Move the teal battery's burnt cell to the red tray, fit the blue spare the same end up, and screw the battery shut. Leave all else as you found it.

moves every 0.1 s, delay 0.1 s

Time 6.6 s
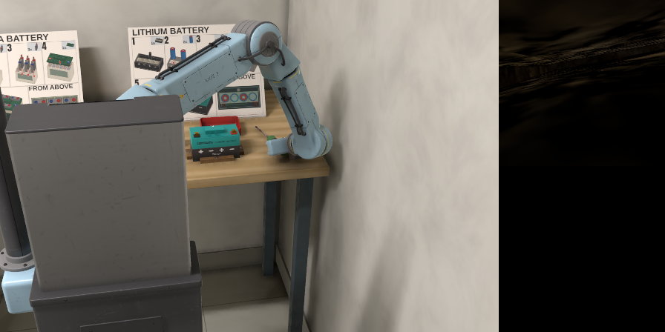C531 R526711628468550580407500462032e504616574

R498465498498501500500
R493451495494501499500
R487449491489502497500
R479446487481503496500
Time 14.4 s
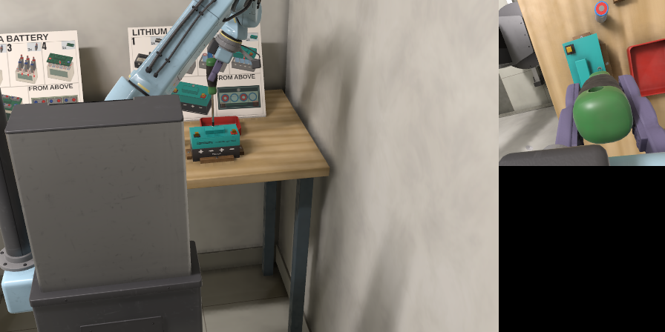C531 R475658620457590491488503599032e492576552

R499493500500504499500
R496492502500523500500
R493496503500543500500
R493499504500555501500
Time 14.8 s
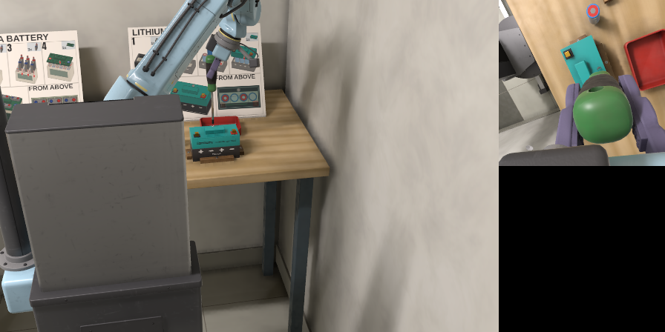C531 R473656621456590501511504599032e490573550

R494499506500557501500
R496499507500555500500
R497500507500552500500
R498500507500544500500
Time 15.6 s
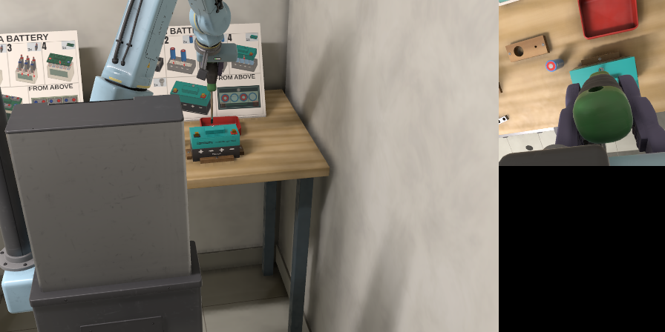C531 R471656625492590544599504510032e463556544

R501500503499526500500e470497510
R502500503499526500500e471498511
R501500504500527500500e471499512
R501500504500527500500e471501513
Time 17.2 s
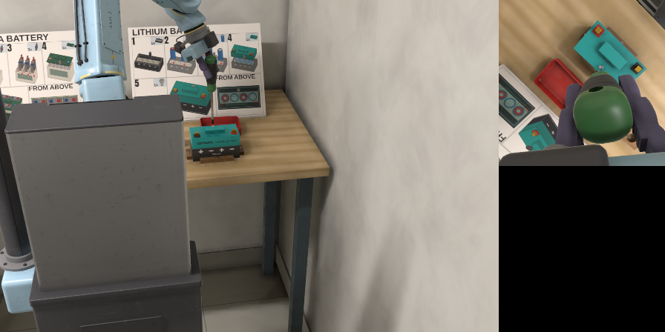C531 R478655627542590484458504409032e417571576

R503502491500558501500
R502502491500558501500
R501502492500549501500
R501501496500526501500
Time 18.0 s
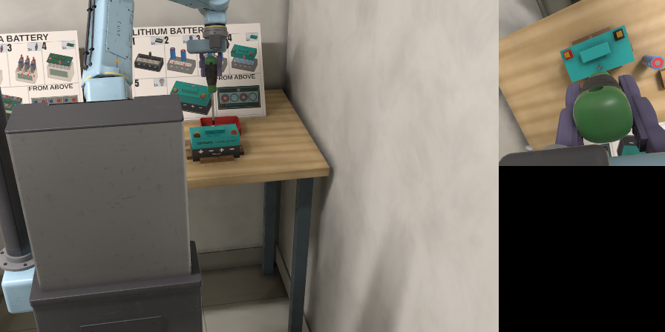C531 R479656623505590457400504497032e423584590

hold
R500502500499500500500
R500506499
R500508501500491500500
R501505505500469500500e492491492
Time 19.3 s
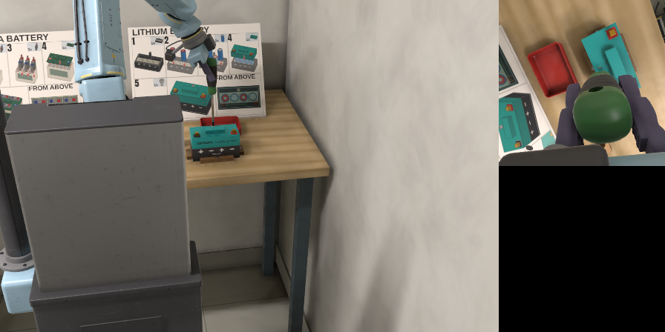C531 R477657628545589505506503400032e418566571

R492504502501451501500
R493503501500458501500
R495503500501467501500
R495503499501471501500
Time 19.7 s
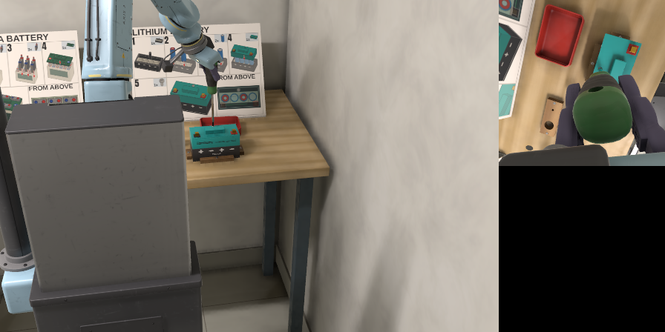C531 R474657628533590529562502422032e431557559

R496503499501473501500e530496486
R496503499501473501500e529497488
R496503499501474501500e531499488
R497503499501475501500e534501488
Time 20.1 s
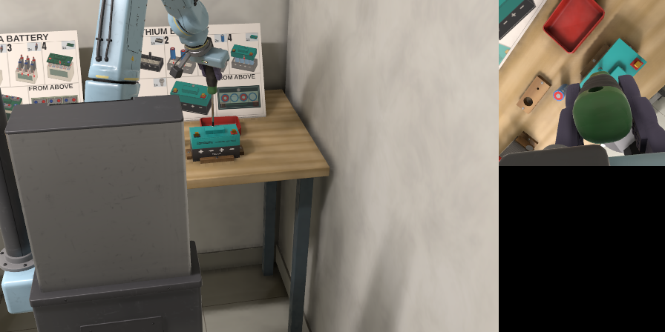C531 R473657627517590541591502458032e443555553

R497503498501476501500
R497503498501476500500e532503489
R497503498501475500500e531504491
R498502497500472501500e533507491
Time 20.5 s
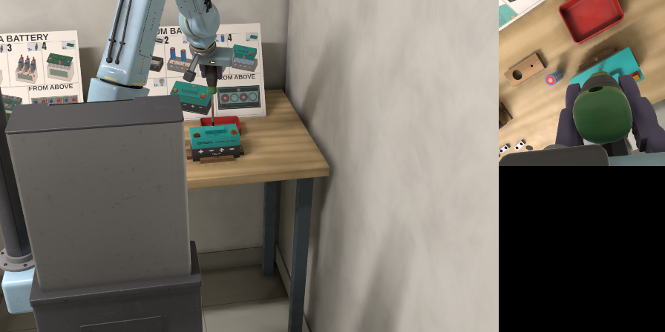C531 R472658626503590544599503488032e456555547

R499502497500471501500
R499502496501470501500
R499502495501465500500
R500502494500456500500
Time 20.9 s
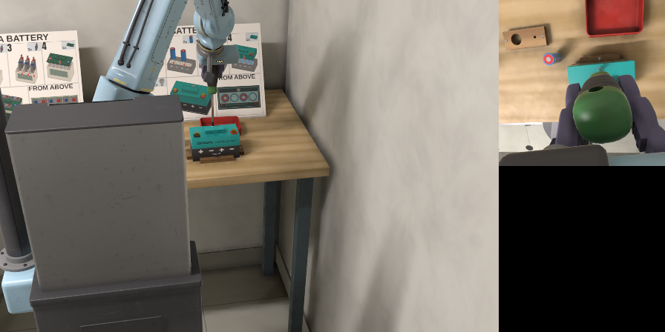C531 R471658624482590540594503535031e469558543

R502502494500450500500
R504502493500445501500
R506502494500443501500
R507503495501445500500
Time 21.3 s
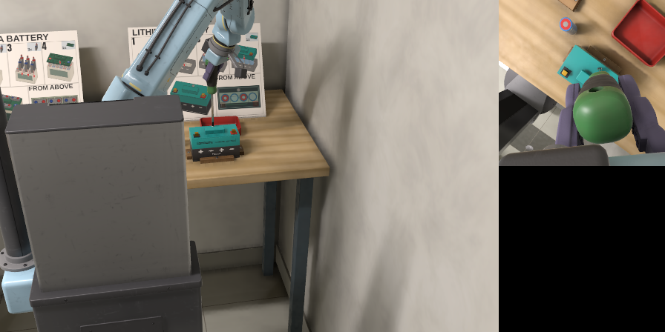C531 R472658621459590516544504590031e487568543

R506503496501450500500
R504503498500470500500
hold
R500503500500498500500
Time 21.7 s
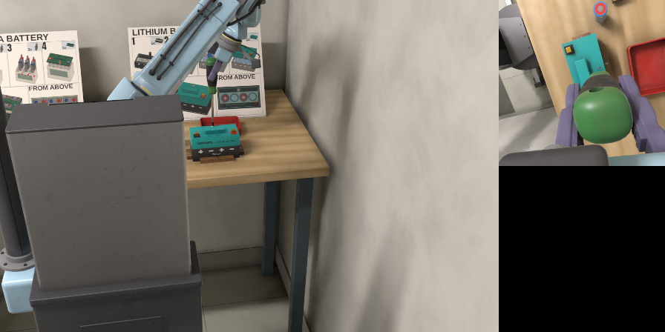C531 R474658620457590492488503599031e495578550

hold
hold
R499497499
R499493499500504500500
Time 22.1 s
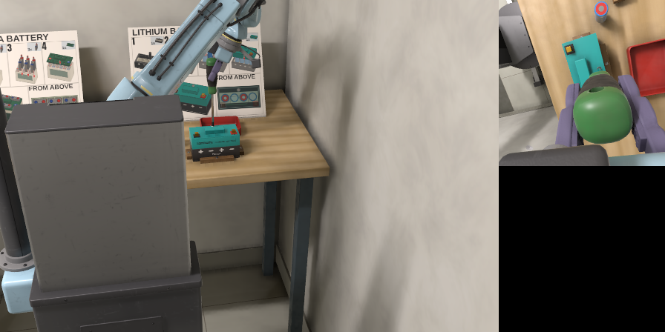C531 R475658620457590492487503599031e495578551

R496493501500522500500
R494496503500541500500
R493498504500552500500
R494499506501554500500
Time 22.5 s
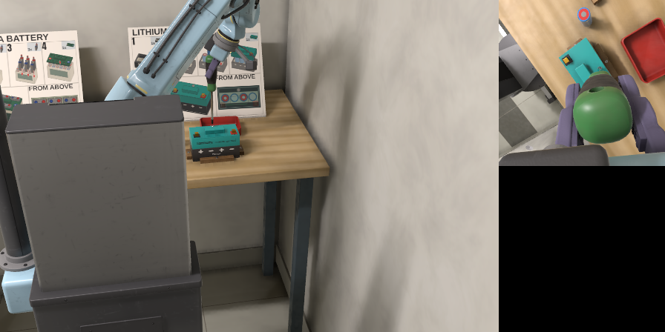C531 R473655621457590510529504596031e491572546

R496500507500553500500
R497500507500551500500
R498499507500546500500
R499499505500536500500
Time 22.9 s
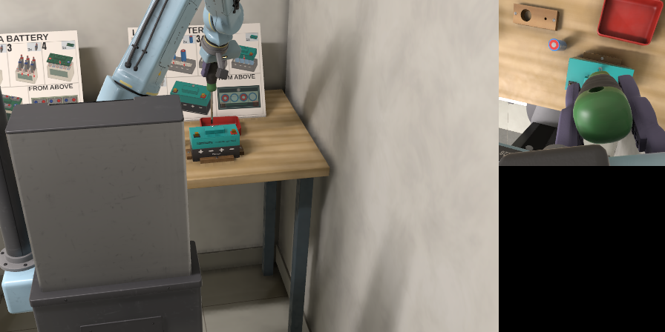C531 R471656624476590537588503548031e477561541

R500500505500530500500
R501500504500527500500
R501500504500526500500
R501500503500526500500
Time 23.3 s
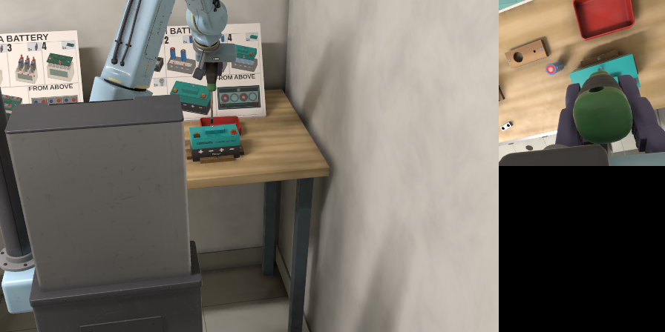C531 R471656625495590544600504504031e462555544

R501500504500526500500e469496511
R501500503499526500500e472498512
R502500503499526500500
R502500503500526500500e472501513
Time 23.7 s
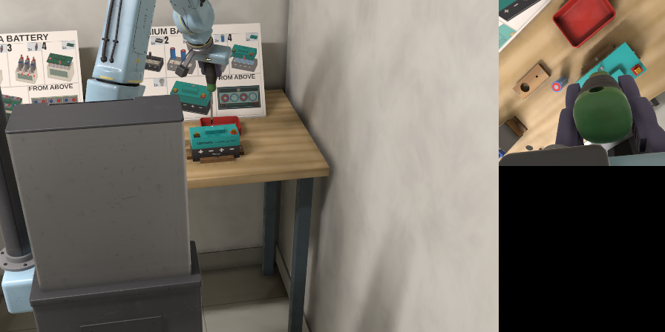C531 R472656627512590542594504465031e450554549

R502500503500527500500e474503513
R504500503500527500500e476504513
R503500503500528500500e477506514
R504501502499532500500
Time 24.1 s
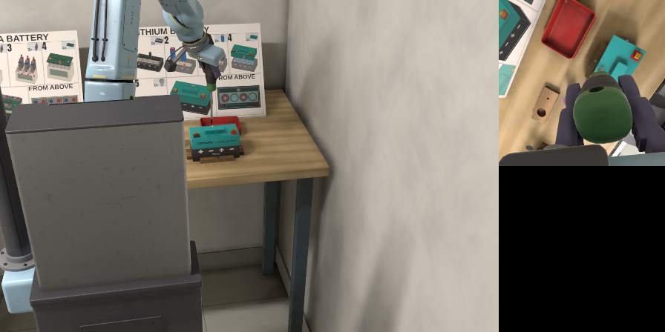C531 R473655628527590534573504432031e438555554

R506501501499539500500
R506501501500546500500
R507501500500552500500e476520531
R508501498500556500500e484524533
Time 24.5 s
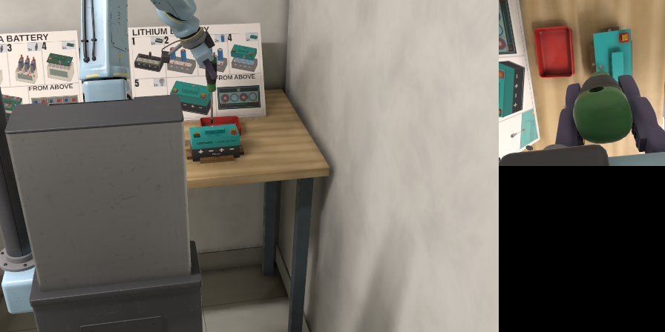C531 R476655628542590512520504402031e426560563

R509501496500558500500
R507501494500558501500
R505502492500558501500
R504502492500558501500
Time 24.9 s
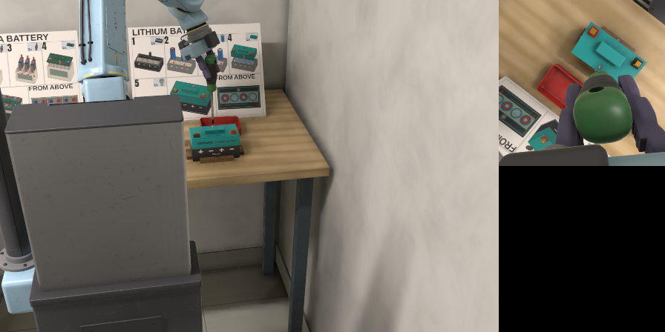C531 R479655626536590475438504422031e421570577

R502502491500558501500
R501501491500555501500
R501501494500536501500
R501501498500514501500
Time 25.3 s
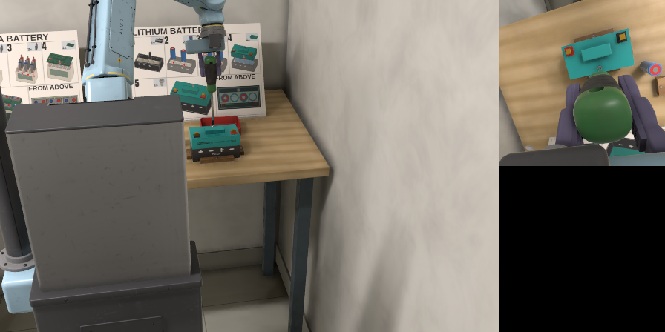C531 R479656623507590457400504492031e425581587

hold
hold
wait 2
R500504500
R500508500500496500500
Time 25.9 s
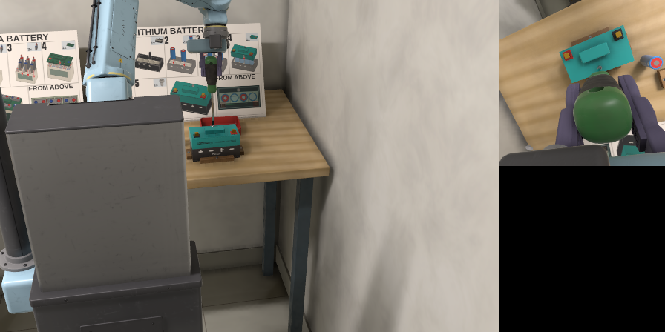C531 R479656623504590457400503497031e426582588

R500508503500475500500
R500508507499454500500e488487488
R498508509499444499500
R497508509500441500500
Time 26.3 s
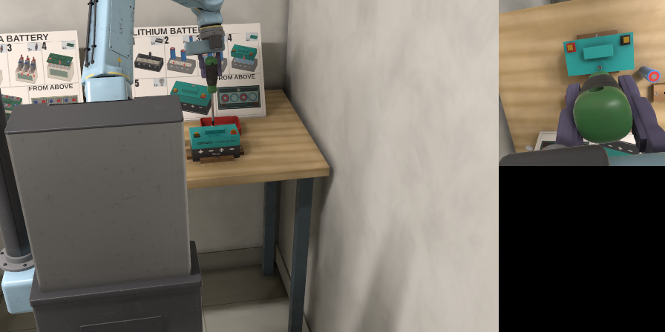C531 R480656624518590461407503463031e424579586

R496507508500442500500
R494507507500442500500
R493507506500441500500
R492507504500441500500
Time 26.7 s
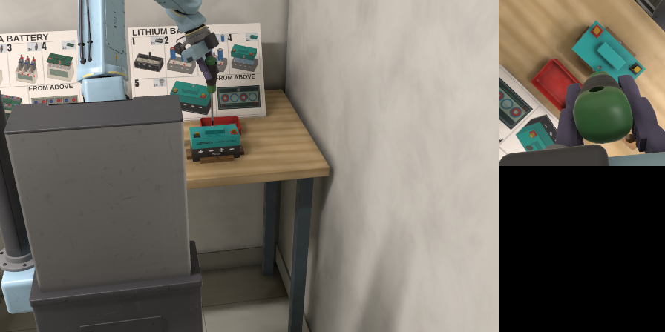C531 R478656627541590484458502409031e421568574

R492507503500443500500
R492507501501448501500
R493506500501455501500
R495506499501464501500
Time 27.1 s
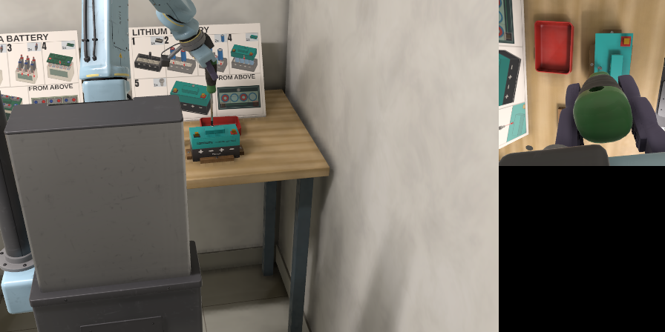C531 R475656628538590523549502413031e429558561

R495506500500469501500
R496507499500471501500e530497488
R496506498501472501500e530499489
R497506498501473501500e532500489
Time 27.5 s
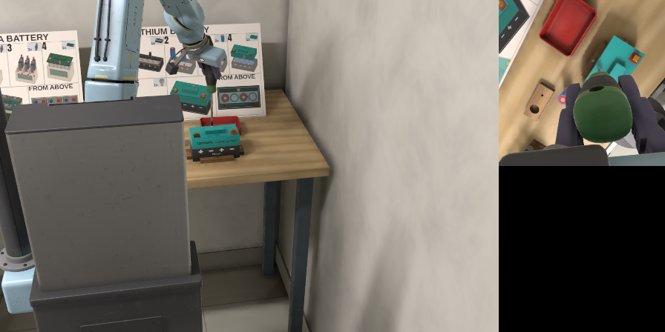C531 R473657627522590537584502446031e442555553

R498506498500474501500e533502490
R498506498500475501500e534504490
R497506497501475500500e533505491
R498506497501473500500e535507491
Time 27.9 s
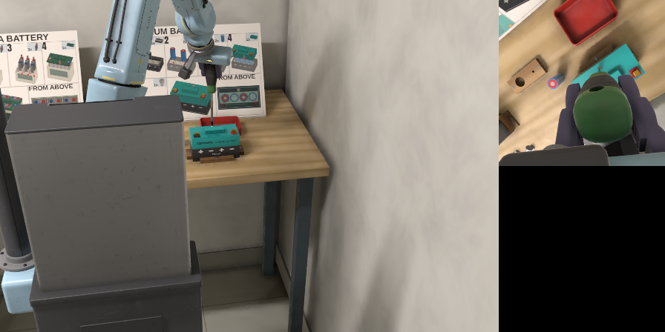C531 R472657626506590543598502482031e454554547

R499505497500471501500
R500505497500471501500
R500505496500469500500
R500505495500461500500
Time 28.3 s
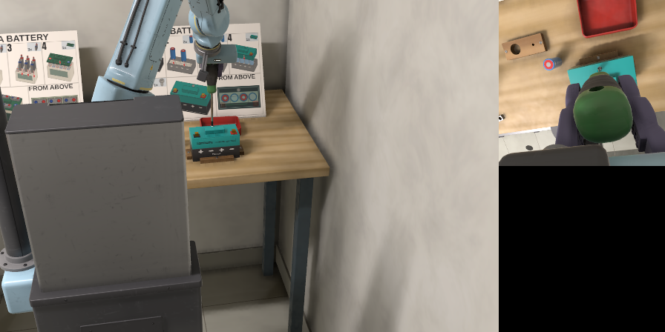C531 R471657625490590542598502517031e469557543

R502505494500454500500
R504505493501449501500
R505505494501445500500
R506505495500445500500
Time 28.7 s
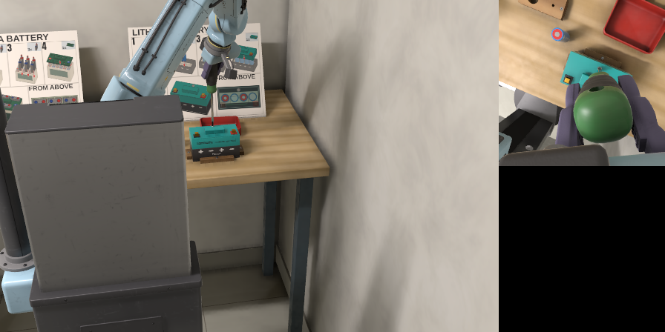C531 R471657622465590526564502577031e487566541

R507505496500447500500
R506506497501456501500
R503506499501477501500
hold
